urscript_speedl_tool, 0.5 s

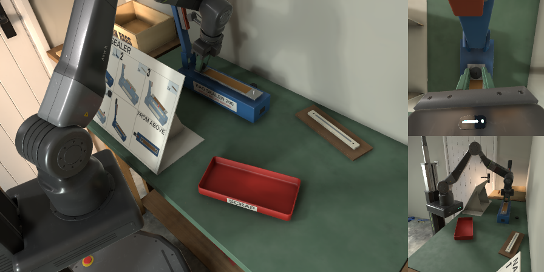R -55 636 987, -27 94 20, 61 1 80, 27. Base. Camera 736, -5 71 70, 100 7 0

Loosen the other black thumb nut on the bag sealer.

speedl(in_tool([0.000, 0.000, -0.001, 0.12, 0.00, -0.35]), a=5)
rq_move(170)
set_base([0.000, 0.000, 0.000])
